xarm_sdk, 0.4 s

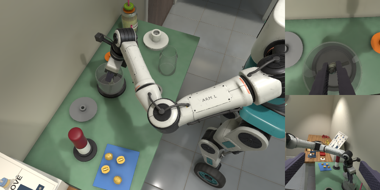R 373 -109 473, 0 99 -13, 100 0 -1, 128. L 575 344 70, 29 12 -95, 35 -94 -1, 18. Base. Camera 125 742 897, 30 -42 -86, -82 -58 0
right.set_servo_cartesian([372.7, -109.5, 472.6, -177.0, -82.8, 87.2])
right.set_gripper_position(850)
left.set_servo_cartesian([575.1, 343.7, 70.1, -179.2, -18.5, 20.5])
left.set_gripper_position(118)
base.move(0.0, 0.0, 0.0)

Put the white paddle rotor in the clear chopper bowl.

left.set_servo_cartesian([575.2, 343.7, 69.1, -179.4, -18.2, 20.5])
left.set_gripper_position(304)
base.move(0.1, 0.0, 0.0)
